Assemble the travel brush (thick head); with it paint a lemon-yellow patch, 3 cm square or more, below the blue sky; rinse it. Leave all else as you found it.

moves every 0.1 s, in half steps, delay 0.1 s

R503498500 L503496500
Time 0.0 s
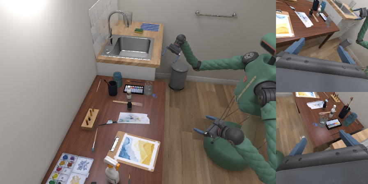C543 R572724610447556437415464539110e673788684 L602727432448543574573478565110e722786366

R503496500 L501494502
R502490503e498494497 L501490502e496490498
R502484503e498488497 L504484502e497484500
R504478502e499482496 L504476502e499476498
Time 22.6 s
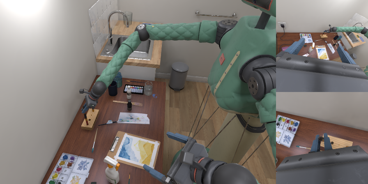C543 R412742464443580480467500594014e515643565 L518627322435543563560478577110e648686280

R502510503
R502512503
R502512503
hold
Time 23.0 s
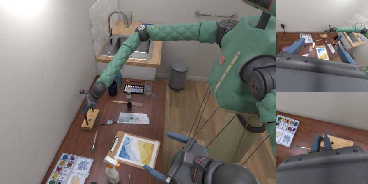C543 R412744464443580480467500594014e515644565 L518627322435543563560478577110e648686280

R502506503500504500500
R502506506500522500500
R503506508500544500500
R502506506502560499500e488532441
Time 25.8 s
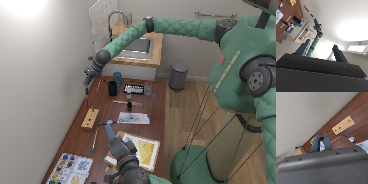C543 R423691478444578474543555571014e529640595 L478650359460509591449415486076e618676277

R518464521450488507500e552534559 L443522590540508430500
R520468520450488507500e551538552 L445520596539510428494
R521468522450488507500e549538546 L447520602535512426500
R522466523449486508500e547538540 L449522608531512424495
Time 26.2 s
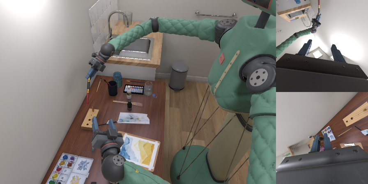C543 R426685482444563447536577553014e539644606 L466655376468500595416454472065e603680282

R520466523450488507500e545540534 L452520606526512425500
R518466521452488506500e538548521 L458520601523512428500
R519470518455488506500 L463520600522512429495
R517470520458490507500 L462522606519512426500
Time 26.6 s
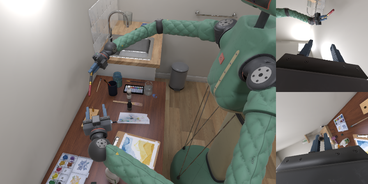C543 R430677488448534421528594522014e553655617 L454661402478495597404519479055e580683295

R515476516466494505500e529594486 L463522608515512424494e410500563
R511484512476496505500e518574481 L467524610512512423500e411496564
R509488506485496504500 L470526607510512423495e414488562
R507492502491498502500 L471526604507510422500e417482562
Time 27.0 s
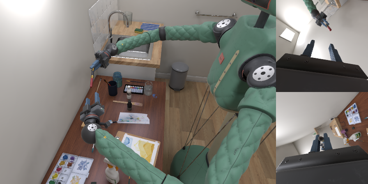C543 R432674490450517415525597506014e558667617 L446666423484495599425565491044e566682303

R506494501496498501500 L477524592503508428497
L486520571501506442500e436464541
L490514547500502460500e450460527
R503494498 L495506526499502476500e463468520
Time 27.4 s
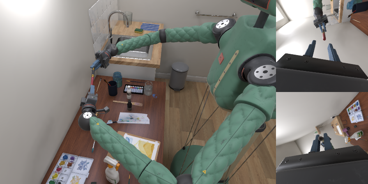C543 R432674491451515414524597503014e560671616 L440672442488499599467594497041e550673313

L498502511499500488500e475482516
Le484496515
L502496499500500500500
hold
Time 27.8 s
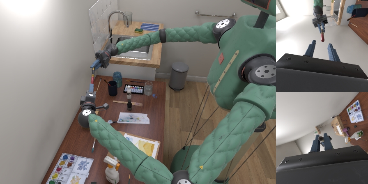C543 R432673491451515414524597503014e560671616 L440672444488500599472596497041e548670313

hold
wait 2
R504496495 L506494498
hold
L505496496
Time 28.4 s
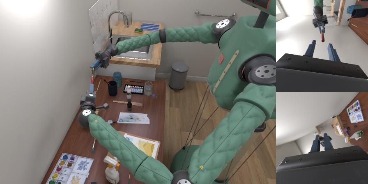C543 R432673490451515414524597503014e560671616 L440672444489500599472596497041e548670313

hold
hold
L498500521503500500487e478500527
L494504542e464496539
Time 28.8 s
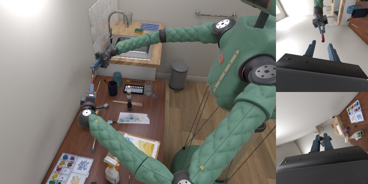C543 R432673490451515414524597503014e560671616 L440672444489500599472596497041e548670313

L496502551503502500500e460490543
L497498550e460486540
L498496544e468488534
L500496533e475502534
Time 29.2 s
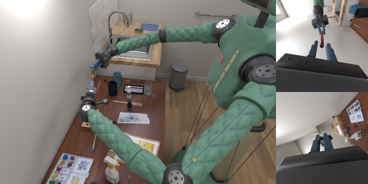C543 R432674490451515414524597503014e560671616 L438673455490498599472596499028e542667318

L501496514
hold
hold
L503496498500500500472
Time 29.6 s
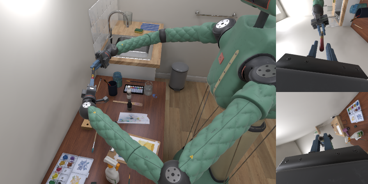C543 R432673490451515414524597503014e560671616 L438673459489498599472596499028e540667320

hold
hold
hold
hold
hold
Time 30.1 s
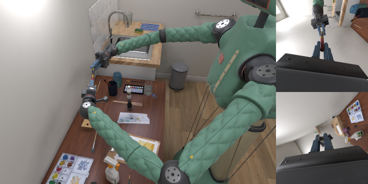C543 R432674490451515414524597503014e560671616 L438673459489498599472596499012e540667320

L503498498496498548500
L503498498492498596500
L503498498490498610500
L502496499488498614500
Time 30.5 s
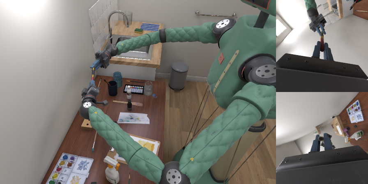C543 R432673490451515414524597503014e560671616 L438673459489498599425566493012e542674323

L502496499490498613500
L503498498490498613500
L503498498490498613500e509562546
L503496498491498614500
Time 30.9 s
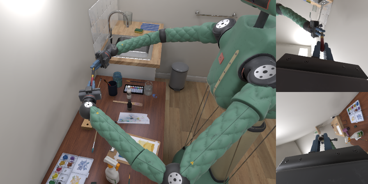C543 R432674490451515414524597503014e560671616 L438673459489499599401497489012e545683326

L503496498490498613500
L502496499490498613500
L502496499490498613500
L503498498490498613500
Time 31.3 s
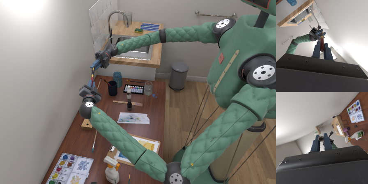C543 R432673490451514414524597503014e560671616 L438673459490499599437422492012e548694333

R502496496 L503496498490498613500
L503496498491498614500
L503496498489498616500
L502496499488498611500
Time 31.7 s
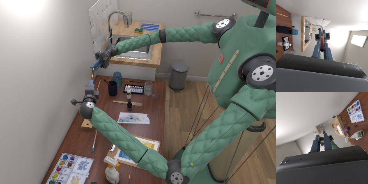C543 R432673490451514414524597503014e560671615 L438673459489499599519402501012e551703341

L503496498488498611500
L503496498490500613500e501534554
L503496498490500613500
L502496499490498613500
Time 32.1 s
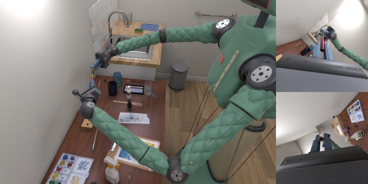C543 R432674490451514414524597502014e560672615 L438673459489499599586449509012e553710349

L502496499489498616500
L503498498490498613500
L503496498490498613500
L503496498490498613500
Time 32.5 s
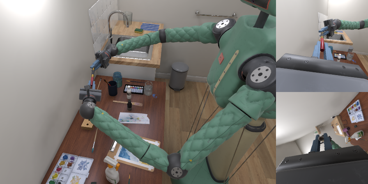C543 R432673490451514414524597503014e559671615 L438673459489499599594533511012e554716356

L503496498489500608500
L503496498490500610500
L503496498489498608500e495510544
L503496498489498606500
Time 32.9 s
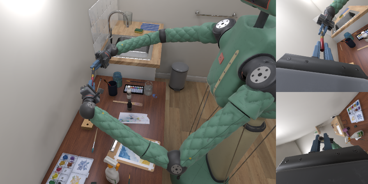C543 R432674490451515414524597503014e559671615 L438673459489499599538592505012e555719363

R503496498 L503496498493500570500
R503496498500502500511 L502498496499500528500
hold
R502496496500500500500
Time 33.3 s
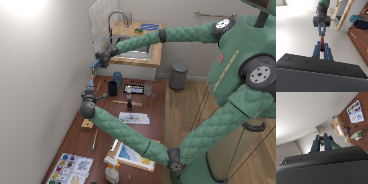C543 R432673490451515414524597503017e559671616 L438673459489498599497600501012e556721367

L503496498
L502496499500500497500
R505496496497492500500 L502496499504502462500
R506496495496482498500 L503496498508502421500
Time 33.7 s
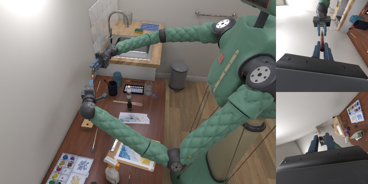C543 R432673490452514414524597503025e559671615 L438673459489499599502600502012e556721367

R507498492494468499500 L503496498510502400500
R508494491490454500500 L502496496511502394500
R508494491486446498500 L502498496511500392500e488484487
R511494494486442498500 L503496498512500389500
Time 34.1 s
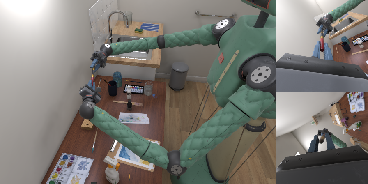C543 R433673489478509403525597503025e557681607 L438673459489499599570571509012e555718362

R512494496489450498500 L503496498512502389500
R510492497493462500500 L503494498512502386500
R508494497494480525500 L505496496512502389500
R506494498494492562500 L506496498512502389500
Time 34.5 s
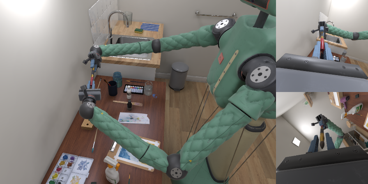C543 R435673489511501401517598503025e546684593 L438674459489499599598483510012e554714353

R506498498492496586500 L503496498511502384500
R503496498490498593500 L503496498512502386500e482474483
R500500497490500590500 L502496496512502389500
R499498496490500593500 L502496499512502386500
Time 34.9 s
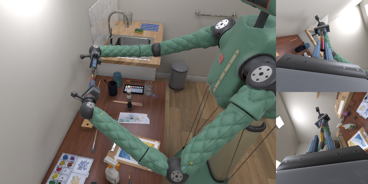C543 R435673489512501401461592496025e547689589 L438673459489498599560420505012e552709348

R502496499491500594500 L500496497509502386500
R503496498490498593500 L503496498510502387500
R503496498490498593500 L505496496510502387500
R505498496490498593500 L503496498512502386500
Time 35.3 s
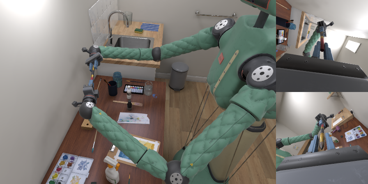C543 R435673489512501401411544490025e547696583 L438673459489498599479402496012e550702339

R503496498490500593500 L502496499510502387500e479464486
R502496499489500596500 L502496499512502386500
R502498499490498593500 L504496499510502387500
R503496500490498590500 L503498498510502390500
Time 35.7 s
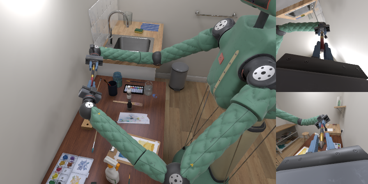C543 R435673489511501401404475489025e548702576 L438673459489498599412453490012e547693332

R504496499490500593500 L502496499510502387500
R504496499490500593500 L503496500510502387500
R502496499491498592500 L503496500512502389500
R503496500490498593500 L503496498510502387500
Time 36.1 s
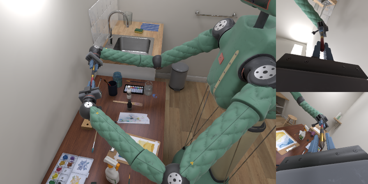C543 R435673489511501401443418493025e549706570 L438673459489498599407537491012e544681325

R503496500490498593500 L503496500510502390500e476454498
R503498500491500592475 L503496500512502389500
R502498499492500569500 L503498500509502416500
R503498500496500531500 L503496500502502463500
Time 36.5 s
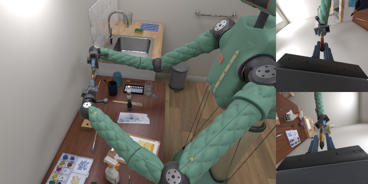C543 R435673489511501401507400500025e549710564 L438673458489498599464593498012e541670321

R503496500 L504496502501500492500
hold
hold
hold
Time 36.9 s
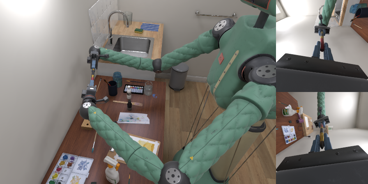C543 R435673489512501401514401501014e549710562 L438673458489498599472596499012e540667320

hold
hold
R504496502 L502496503
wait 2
R503498500501500492500 L502498503499500508500
